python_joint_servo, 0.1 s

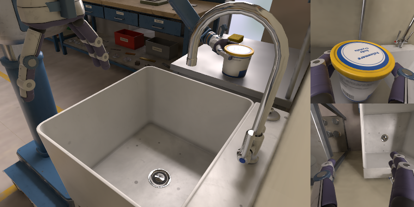R joints 136 0 56 0 -78 -90, 661 -226 1117, 1 0 -100, 0 100 0, 126, tips 0 -75 146, 12 74 147, -12 74 147. L joints 102 41 58 104 -60 -48, 745 485 946, 93 -35 -13, -34 -94 8, 98, tips 0 58 146, 12 -57 147, -12 -58 147. Torso joints 718. Camera 989 -414 1297, -49 66 -57, 80 60 1
right.servo_j([2.367, 0.000, 0.974, 0.000, -1.369, -1.570])
right.gripper.move(0.126)
right.move_thumb(0.000, -0.075, 0.146)
right.move_index(0.012, 0.074, 0.147)
right.move_middle(-0.012, 0.074, 0.147)
left.servo_j([1.786, 0.722, 1.011, 1.808, -1.053, -0.846])
left.gripper.move(0.098)
left.move_thumb(0.000, 0.058, 0.146)
left.move_index(0.012, -0.057, 0.147)
left.move_middle(-0.012, -0.058, 0.147)
torso.move(0.718)

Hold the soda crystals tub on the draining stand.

right.servo_j([2.364, -0.002, 0.969, 0.001, -1.373, -1.569])
left.servo_j([1.830, 0.735, 1.040, 1.742, -0.977, -0.853])
left.gripper.move(0.083)
left.move_thumb(0.000, 0.012, 0.139)
left.move_index(0.012, -0.018, 0.144)
left.move_middle(-0.012, -0.018, 0.144)
